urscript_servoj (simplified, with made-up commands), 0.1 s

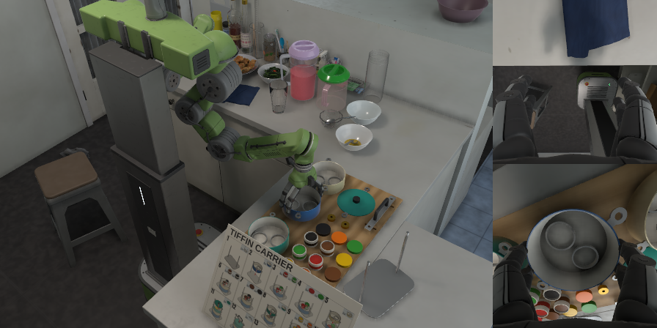R joints 75 -41 68 88 116 153 57, 158 -478 70, 0 0 -100, 96 -28 0, 124, tips 19 -73 146, 18 67 147, -18 67 147, -18 -72 146. L joints 10 -26 92 50 69 -158 149, 460 264 152, 0 0 -100, 0 -100 0, 126, tips 18 74 147, 18 -74 147, -18 -74 147, -18 74 147. Torso joints 700. Base. Camera -800 -1130 1253, 54 52 -66, 66 -75 -5
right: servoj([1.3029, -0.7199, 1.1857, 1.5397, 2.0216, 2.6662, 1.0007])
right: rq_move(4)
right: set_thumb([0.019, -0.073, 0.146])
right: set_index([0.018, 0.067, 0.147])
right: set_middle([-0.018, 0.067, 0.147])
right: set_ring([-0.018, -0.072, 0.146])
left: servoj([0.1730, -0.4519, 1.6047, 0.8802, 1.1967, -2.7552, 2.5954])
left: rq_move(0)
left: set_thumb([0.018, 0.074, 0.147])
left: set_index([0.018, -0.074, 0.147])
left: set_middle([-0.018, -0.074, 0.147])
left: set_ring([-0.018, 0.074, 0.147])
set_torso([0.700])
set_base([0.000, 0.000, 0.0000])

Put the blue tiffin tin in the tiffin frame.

right: servoj([1.3467, -0.6467, 1.3787, 1.3167, 1.9016, 2.7996, 0.9336])
right: rq_move(34)
right: set_thumb([0.018, -0.053, 0.151])
right: set_index([0.018, 0.027, 0.150])
right: set_middle([-0.018, 0.026, 0.149])
right: set_ring([-0.018, -0.029, 0.150])
left: servoj([0.1718, -0.4526, 1.6044, 0.8807, 1.1963, -2.7552, 2.5959])
set_base([0.000, 0.000, -0.0001])
